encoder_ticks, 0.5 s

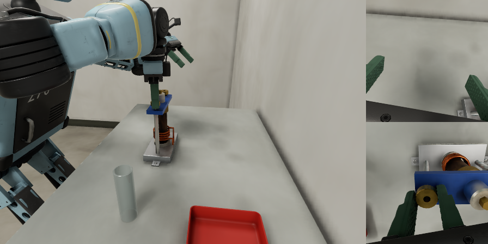R joints 121 23 -84 96 -83 98 -118, 486 -68 1049, 0 1 -100, -21 98 1, 27. L joints 81 47 -31 125 -127 95 38, 543 248 1118, 72 -16 -67, -23 -97 0, 110. Torso joints 433. Base. Camera 628 -630 1251, -10 90 -42, 99 11 1
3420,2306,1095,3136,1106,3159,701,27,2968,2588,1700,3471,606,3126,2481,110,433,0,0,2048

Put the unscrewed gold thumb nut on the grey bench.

3407,2303,1117,3133,1095,3177,329,0,2968,2588,1700,3471,606,3126,2481,110,434,0,0,2048
